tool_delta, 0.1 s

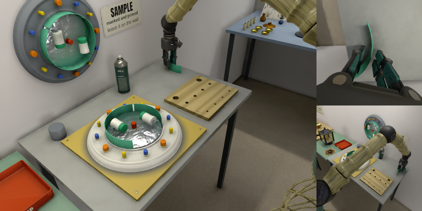R 48 663 1323, 1 100 -1, -85 0 -52, 30. Base. Camera 691, -2 59 81, 100 3 0

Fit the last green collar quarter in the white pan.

R500501504500500500500 B500500500
